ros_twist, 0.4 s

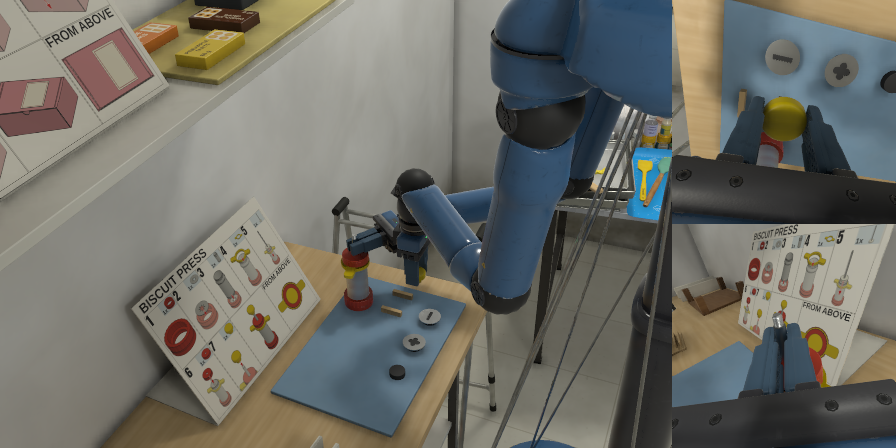R 542 1 176, 55 83 -7, 83 -55 0, 9. L 391 -9 147, 0 -1 -100, -10 99 -1, 38. Base. Camera -199 1106 1165, 48 -67 -57, -84 -53 -8

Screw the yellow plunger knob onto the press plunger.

right_twist: {linear: {x: 0.000, y: 0.000, z: 0.000}, angular: {x: 0.00, y: 0.00, z: 0.00}}
right_gripper: {position: 0.000}
left_twist: {linear: {x: 0.116, y: 0.059, z: 0.123}, angular: {x: -0.01, y: 0.00, z: 2.07}}
left_gripper: {position: 0.030}
cmd_vel: {linear: {x: 0.000, y: 0.000}, angular: {z: 0.000}}
